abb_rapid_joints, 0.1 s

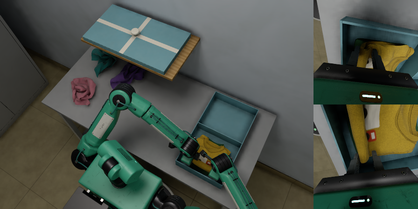R joints 118 84 -93 140 109 -96 -33, 352 -336 60, 11 9 -99, 99 1 11, 32. L joints 138 -13 -107 100 130 -60 8, 354 -204 59, 12 -4 -99, 99 2 12, 32. Torso joints 386. Base. Camera -96 -393 1452, 39 32 -86, 52 -85 -8
T_ROB_R: MoveAbsJ [118.0,84.3,-92.8,140.1,108.6,-96.2,-33.1], vmax, fine, tool0;
T_ROB_R: g_MoveTo 32.0;
T_ROB_L: MoveAbsJ [138.3,-13.2,-106.6,100.2,129.6,-59.6,8.0], vmax, fine, tool0;
T_ROB_L: g_MoveTo 32.3;
Set_torso [385.7];
Set_base [0.0,0.0,0.0];

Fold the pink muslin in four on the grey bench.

T_ROB_R: MoveAbsJ [118.7,83.7,-91.9,139.4,109.8,-97.1,-32.8], vmax, fine, tool0;
T_ROB_L: MoveAbsJ [138.6,-12.6,-105.9,99.7,130.0,-60.8,7.6], vmax, fine, tool0;
Set_base [0.0,0.1,0.0];
